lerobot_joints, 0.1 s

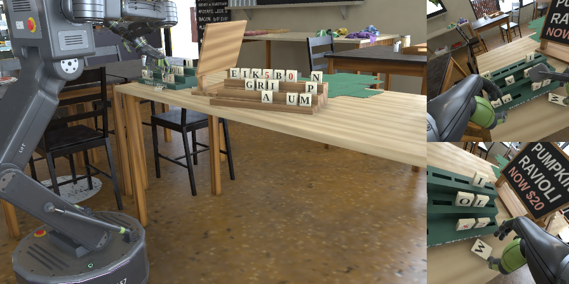R joints 84 4 -101 86 -122 105 -44, 486 -8 851, 1 0 -100, 61 -79 0, 45, tips 15 17 124, 24 77 125, 6 77 125, -9 40 66, -21 39 60. L joints 78 60 -78 107 73 -53 48, 525 192 948, -5 -34 -94, -99 15 0, 30, tips 15 -24 124, 23 -69 125, 6 -70 125, -10 -40 66, -21 -39 60. Torso joints 390. Base. Camera -724 -1369 1127, 72 62 -32, 64 -76 -4
{"right_j1.pos": 83.5, "right_j2.pos": 3.6, "right_j3.pos": -101.0, "right_j4.pos": 86.2, "right_j5.pos": -121.9, "right_j6.pos": 104.8, "right_j7.pos": -44.4, "right_grip.pos": 47, "right_thumb_x.pos": 15.1, "right_thumb_y.pos": 16.8, "right_thumb_z.pos": 124.0, "right_index_x.pos": 23.7, "right_index_y.pos": 76.5, "right_index_z.pos": 125.1, "right_middle_x.pos": 6.1, "right_middle_y.pos": 76.7, "right_middle_z.pos": 125.2, "right_ring_x.pos": -9.5, "right_ring_y.pos": 40.1, "right_ring_z.pos": 66.0, "right_little_x.pos": -20.9, "right_little_y.pos": 38.7, "right_little_z.pos": 59.7, "left_j1.pos": 77.8, "left_j2.pos": 59.7, "left_j3.pos": -78.1, "left_j4.pos": 106.7, "left_j5.pos": 73.3, "left_j6.pos": -52.8, "left_j7.pos": 47.8, "left_grip.pos": 31, "left_thumb_x.pos": 14.7, "left_thumb_y.pos": -24.5, "left_thumb_z.pos": 124.4, "left_index_x.pos": 23.4, "left_index_y.pos": -69.2, "left_index_z.pos": 125.1, "left_middle_x.pos": 6.2, "left_middle_y.pos": -69.5, "left_middle_z.pos": 125.3, "left_ring_x.pos": -10.1, "left_ring_y.pos": -40.0, "left_ring_z.pos": 65.9, "left_little_x.pos": -21.1, "left_little_y.pos": -38.9, "left_little_z.pos": 59.5, "t1.pos": 389.7, "forward.pos": 0.0, "left.pos": 0.0, "turn_left.pos": 0.0}

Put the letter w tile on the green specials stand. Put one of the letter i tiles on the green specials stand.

{"right_j1.pos": 81.9, "right_j2.pos": 2.2, "right_j3.pos": -102.9, "right_j4.pos": 83.0, "right_j5.pos": -121.6, "right_j6.pos": 103.4, "right_j7.pos": -43.2, "right_grip.pos": 47, "right_thumb_x.pos": 14.5, "right_thumb_y.pos": 17.0, "right_thumb_z.pos": 124.2, "right_index_x.pos": 23.5, "right_index_y.pos": 76.1, "right_index_z.pos": 125.0, "right_middle_x.pos": 6.1, "right_middle_y.pos": 77.3, "right_middle_z.pos": 125.2, "right_ring_x.pos": -9.5, "right_ring_y.pos": 39.4, "right_ring_z.pos": 65.4, "right_little_x.pos": -21.1, "right_little_y.pos": 39.2, "right_little_z.pos": 59.5, "left_j1.pos": 78.9, "left_j2.pos": 59.8, "left_j3.pos": -79.9, "left_j4.pos": 106.7, "left_j5.pos": 73.3, "left_j6.pos": -51.9, "left_j7.pos": 48.2, "left_grip.pos": 31, "left_thumb_x.pos": 14.8, "left_thumb_y.pos": -24.6, "left_thumb_z.pos": 124.4, "left_index_x.pos": 23.4, "left_index_y.pos": -69.3, "left_index_z.pos": 125.1, "left_middle_x.pos": 6.1, "left_middle_y.pos": -69.0, "left_middle_z.pos": 125.5, "left_ring_x.pos": -10.2, "left_ring_y.pos": -39.9, "left_ring_z.pos": 66.0, "left_little_x.pos": -21.4, "left_little_y.pos": -39.1, "left_little_z.pos": 59.1, "t1.pos": 392.0, "forward.pos": -0.1, "left.pos": -0.2, "turn_left.pos": 0.0}
